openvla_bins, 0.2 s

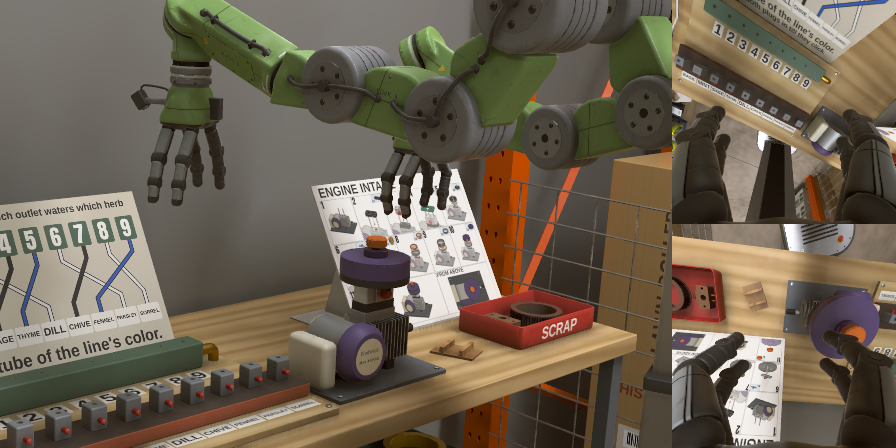R 135 -34 1905, -5 98 21, -63 13 -77, 88, tips 19 -52 147, 18 52 147, -18 52 147, -18 -52 147. L -217 -54 1641, -5 98 21, 30 -18 93, 126, tips 18 74 147, 18 -74 147, -18 -74 147, -18 74 147. Base. Camera 635, 5 -98 -21

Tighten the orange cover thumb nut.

136 125 137 130 97 122 180 128 128 128 128 128 128 128 128 128 128 128 128 128 128 128 128 128 128 255 128 128 128 128 128 128 128 128 128 128 128 128 128 128 128
